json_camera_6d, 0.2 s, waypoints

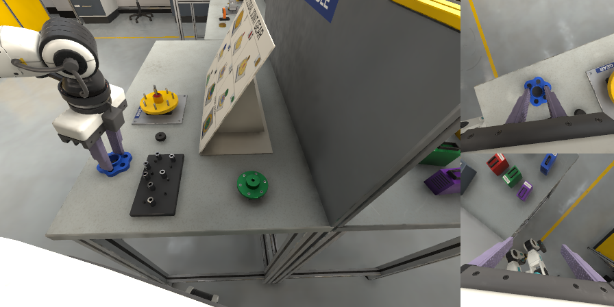R 391 55 161, 0 65 76, 57 63 -53, 128. L -284 9 469, -24 60 77, 19 -75 64, 39. Base. Head 15 49. Camera 387, 0 -65 -76
{"right": {"position": [0.391, 0.055, 0.161], "rotation": [0.822, -0.433, 0.369, 0.569, 0.626, -0.534], "gripper": 0.128}, "left": {"position": [-0.284, 0.009, 0.469], "rotation": [-0.952, -0.298, -0.068, 0.188, -0.746, 0.639], "gripper": 0.039}, "base": [0.000, 0.000, 0.000], "head": [0.269, 0.862]}

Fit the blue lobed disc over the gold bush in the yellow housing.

{"right": {"position": [0.391, 0.055, 0.161], "rotation": [0.822, -0.433, 0.369, 0.569, 0.626, -0.534], "gripper": 0.128}, "left": {"position": [-0.284, 0.009, 0.469], "rotation": [-0.952, -0.299, -0.068, 0.188, -0.746, 0.639], "gripper": 0.025}, "base": [0.000, 0.000, 0.000], "head": [0.269, 0.862]}
